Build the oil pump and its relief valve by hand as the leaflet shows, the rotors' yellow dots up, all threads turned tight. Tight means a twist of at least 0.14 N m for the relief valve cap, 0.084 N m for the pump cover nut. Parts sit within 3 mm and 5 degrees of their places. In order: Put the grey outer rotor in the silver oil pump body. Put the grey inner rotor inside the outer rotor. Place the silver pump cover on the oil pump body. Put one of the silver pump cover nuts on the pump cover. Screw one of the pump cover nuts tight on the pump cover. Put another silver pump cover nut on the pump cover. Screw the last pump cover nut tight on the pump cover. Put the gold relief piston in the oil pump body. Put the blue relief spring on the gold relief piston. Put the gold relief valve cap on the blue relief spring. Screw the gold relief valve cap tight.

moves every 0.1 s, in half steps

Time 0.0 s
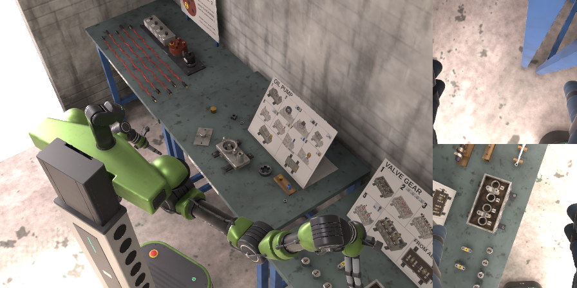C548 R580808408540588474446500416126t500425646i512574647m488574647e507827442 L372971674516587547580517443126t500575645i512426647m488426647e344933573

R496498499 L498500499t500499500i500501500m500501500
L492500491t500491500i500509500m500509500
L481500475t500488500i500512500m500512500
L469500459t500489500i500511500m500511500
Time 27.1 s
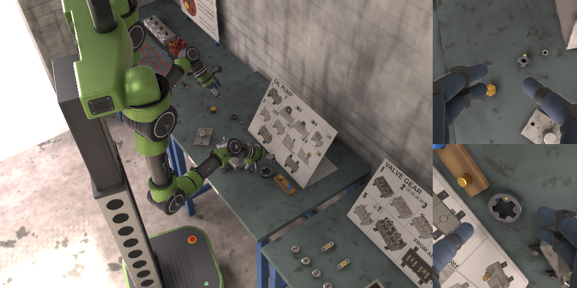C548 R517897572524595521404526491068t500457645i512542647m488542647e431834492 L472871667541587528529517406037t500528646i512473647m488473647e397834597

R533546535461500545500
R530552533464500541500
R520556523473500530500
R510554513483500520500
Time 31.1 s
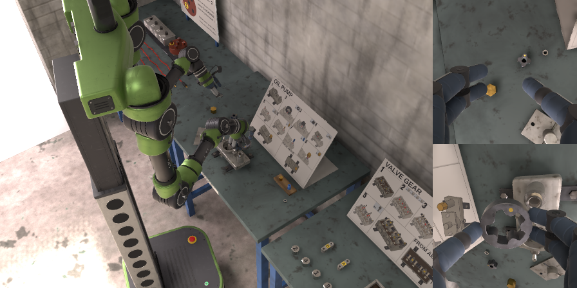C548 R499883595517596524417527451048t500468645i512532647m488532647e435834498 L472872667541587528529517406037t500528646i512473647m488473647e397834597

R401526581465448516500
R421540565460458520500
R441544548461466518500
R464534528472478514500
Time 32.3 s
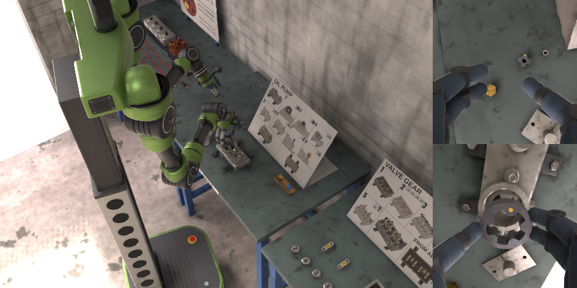C548 R481891610500600500437500422048t500468645i512532647m488532647e441831515 L472872667541587528529517406037t500528646i512473647m488473647e397834597

R502524497500502500500
R504530498
R504532498
R503532500
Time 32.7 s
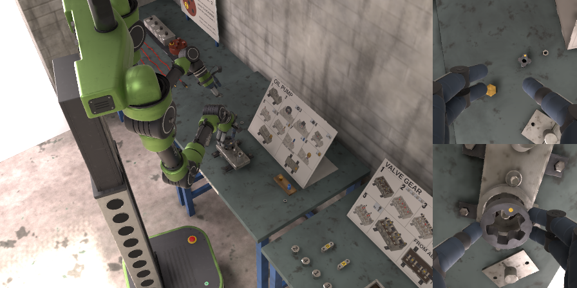C548 R482896610500600500436500423048t500468645i512532647m488532647e441831516 L472872667541587528529517406037t500528646i512473647m488473647e397834597

R501526498
R500520497
R500512497
hold
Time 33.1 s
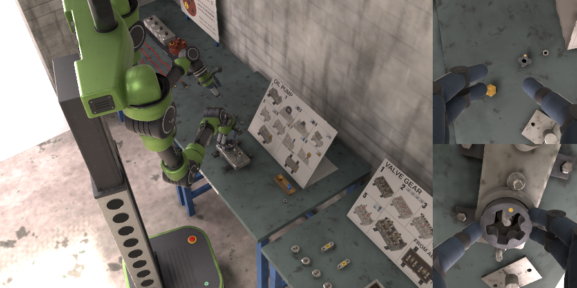C548 R482900610500600500436500423048t500468645i512532647m488532647e441831517 L472872667541587528529517406037t500528646i512473647m488473647e397834597

hold
hold
R498498499500502500500t500513497i500488498m500489498 L500498497509512502500
Rt500504499i500496499m500496499 L500498497516526505500
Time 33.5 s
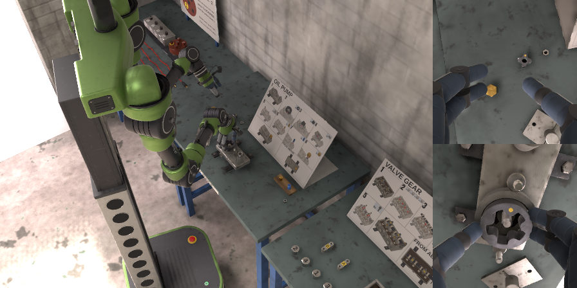C548 R482900610500600500436500423048t500468645i512533647m488532647e441831517 L472872667542586529526519405037t500528646i512473647m488473647e397834597

Rt500499500i500501500m500501500 L501498496527540508500
R500494497501500498500t500498500i500502500m500502500 L499496494533550510500
R499476494501502498500t500497500i500503500m500503500 L500498493539558512500
R502454487502506497500t500496500i500504500m500504500 L502498491541560516500
